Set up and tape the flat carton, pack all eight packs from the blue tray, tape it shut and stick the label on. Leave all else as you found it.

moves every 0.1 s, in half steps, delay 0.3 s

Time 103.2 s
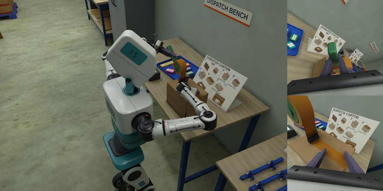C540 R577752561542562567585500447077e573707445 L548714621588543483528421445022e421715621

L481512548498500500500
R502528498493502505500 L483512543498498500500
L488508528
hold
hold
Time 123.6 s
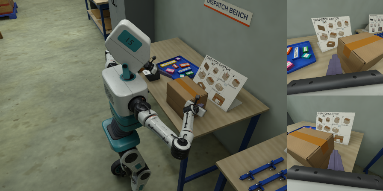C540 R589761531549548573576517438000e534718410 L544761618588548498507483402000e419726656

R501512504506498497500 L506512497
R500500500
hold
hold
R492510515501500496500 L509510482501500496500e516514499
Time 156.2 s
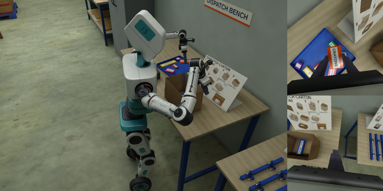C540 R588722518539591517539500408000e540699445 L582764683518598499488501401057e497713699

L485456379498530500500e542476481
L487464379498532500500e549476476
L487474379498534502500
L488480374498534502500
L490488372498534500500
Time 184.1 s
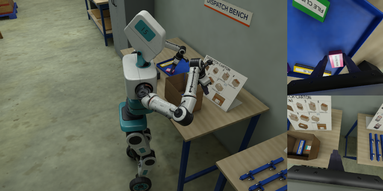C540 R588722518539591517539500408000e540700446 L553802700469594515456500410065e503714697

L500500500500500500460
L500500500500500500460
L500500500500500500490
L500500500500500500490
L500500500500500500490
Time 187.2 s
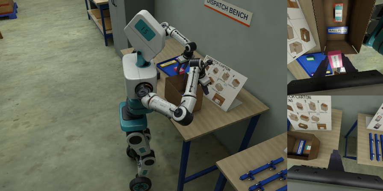C540 R588722518539591516539500408000e540699445 L560746613483594530413500450052e533675657

hold
hold
hold
hold
L502550500
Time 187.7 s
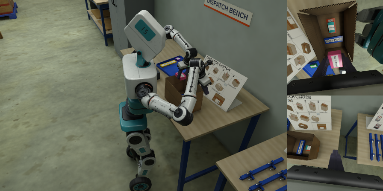C540 R588722518539591516539500408000e540699445 L560746597486594531408500460052e538675644

L502600500
L500618500e528546496
L500614500e524544496
L500610498e525550492
L502604500e523550490
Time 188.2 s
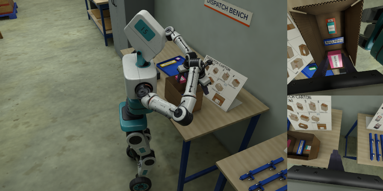C540 R588722518539591517539500408000e540699445 L561757597486594532408500460052e541680644

L502596500
L500584500
L500558500
L500532500500500498513
L500514498
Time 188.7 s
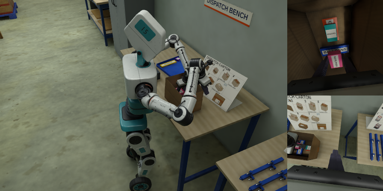C540 R588722517539591517539500408000e540699445 L561787597486594532408500460052e548694641

hold
hold
hold
hold
hold
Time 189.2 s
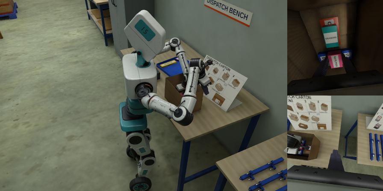C540 R588722518539591517539500408000e540699445 L561796597487594532408501460052e550699640

hold
L500452500e491468506
L500404500e480442513
L500384500e474438516
L500380500e474444514
L500374500e471440509
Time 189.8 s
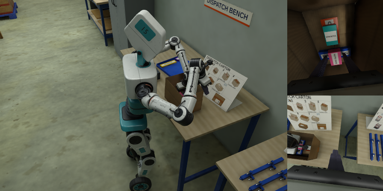C540 R589722518539591517539500408000e540699445 L561789597487594531408501460065e549696640

L501374504e469442509
L508392523498500500500e467456523
L515416546496500501505
L527448579494498499500
L536472602491498495509
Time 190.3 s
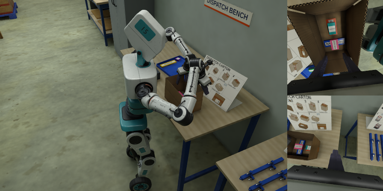C540 R588722517539591517539500408000e540699445 L561756598487594531408501460065e541679644

L542484611489498496500e457512586
L542488611491498495512e457516576
L539498607491498493500e460524567
L537510604491498495504e463528559
L536524602493498495500e469532549
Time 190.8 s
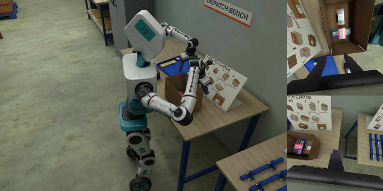C540 R588722518539591517539500408000e540699445 L570744623490597522409500458077e530678663

L538536597493498495503e475536545
L535550594491498495500e478538540
L534560590491498495503
L532570588493498495500
L532576586493498493503
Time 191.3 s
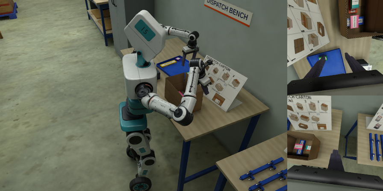C540 R588722518539591517539500408000e540699445 L580750651493599513410499457084e521686679

L532578586493498493500
L532578586493498495503
L534578584493498495500e509536503
L533572578493498495500e514530496
L520544548e510522496
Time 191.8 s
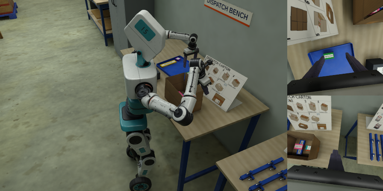C540 R588722518539591517539500408000e540699445 L589771675497600504411499455093e517699687

L508514515499500496500
hold
hold
hold
hold
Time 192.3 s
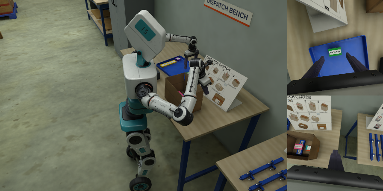C540 R588722518539591517539500408000e540699445 L594783689500600500411500454093e520706687

L500536498
L499572496
L502580498
L502566500500498500500
L500548500
L500532500
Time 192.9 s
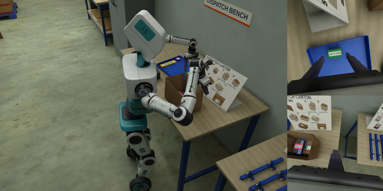C540 R588722517539591517539500408000e540699445 L594791688500600500411500454093e520710687

L500516500
hold
hold
L500500500500500500460
L502500500500500500460
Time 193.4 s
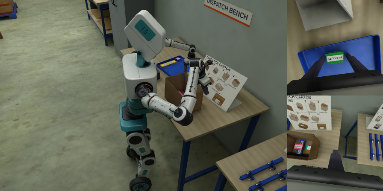C540 R588722518539591517539500408000e540699445 L594803688500600500411500454093e522715686

L500500498500500500460
L500500498500500500460
L500500500500500500490
L500500500500500500490
L500500500500500500490
hold
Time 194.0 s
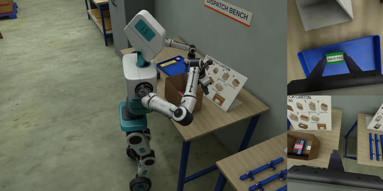C540 R588722517539591517539500408000e540699445 L594803688500600500411500454069e522715686

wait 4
L500464500e496474501
L499428496
L493414481
L484418464500502500500
L477420443
L470422426
L467422418498502502500e484462503
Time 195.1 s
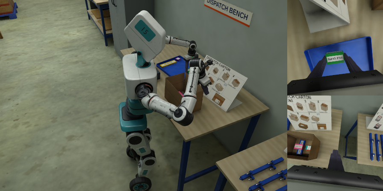C540 R588722517539591517539500408000e540699446 L594790686500600500411500454069e520709687

L466422416e489462498
L468424416498502502500e495464493
L468426416e500468490
L466432414500502502500e502466488
L466442412e507466483
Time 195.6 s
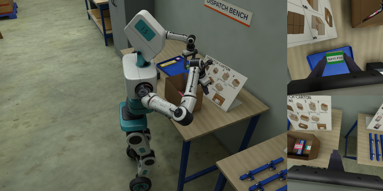C540 R588722517539591517539500408000e540699445 L586768667501600500411501455069e514699689

L465452406498502502500e511468480
L462460403e515470477
L460472399498504500500e520472473
L459482395e523472468
L459492393e530472461
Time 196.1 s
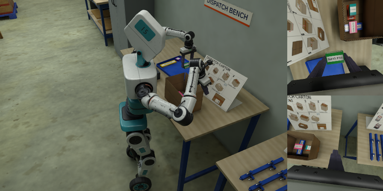C540 R588722517539591517539500408000e540699445 L577751643500600501410501457069e515689685

L458498391498502502500e533472454
L458500391498504502500
L459500397
L474500437498502500500
L493500479
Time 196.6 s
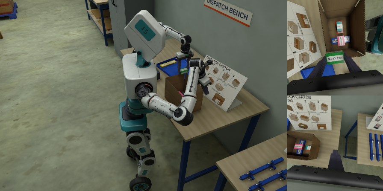C540 R588722518539591516539500408000e540699445 L565747614500600501409501459069e522681675

hold
hold
hold
hold
L500554502e509516503
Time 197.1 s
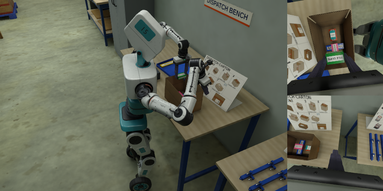C540 R588722518539591517539500408000e540699445 L559747600500600500408500460069e527678667

L502610502e523538504
L502630500e529548504
L500626500e530550497
L498618500e528550496
L500606500e525546494
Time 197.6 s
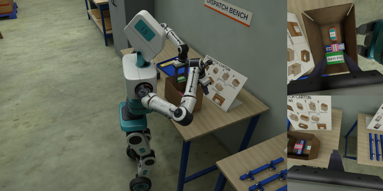C540 R588722517539591517539500408000e540699445 L560759600500600500408500460069e530682668

L500574500
L500540500500500498513
L500516500
hold
hold
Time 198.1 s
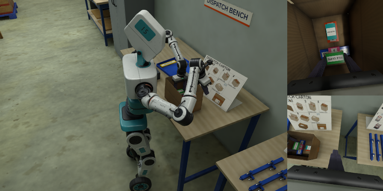C540 R588722518539591517539500408000e540699445 L560789600500600500408500460069e537695666

hold
hold
hold
hold
hold
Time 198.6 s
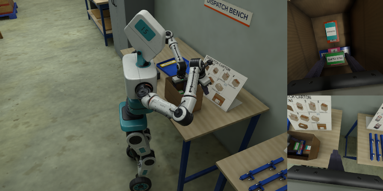C540 R588722517539591517539500408000e540699445 L560791600500600500408500460082e538696666

L500452500
L500402500
L500376500e469442507
L500370500e466442505
L501372504500498500500e466448503
L503384516500494500490e463456510
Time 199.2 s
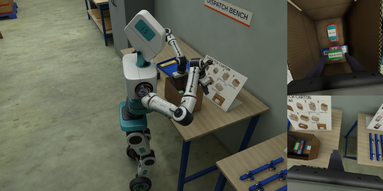C540 R588722518539591517539500408000e540699445 L560777600501600500408501460082e535691668

L506426554497478494500
L515470593494462489479
L518492617494454485500
L519498622495452483470e411532577
L519500622495452483500e411538567
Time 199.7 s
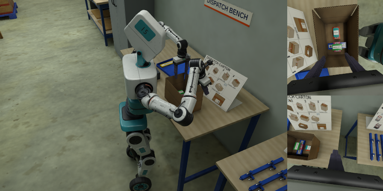C540 R588722517539591517539500408000e540699445 L561749608505600498414503449082e523679673

L519502622496452485491e416548558
L520510624496456485500e420554547
L518514625496458486493e427552536
L515518621496462488500
L515524621498466488495
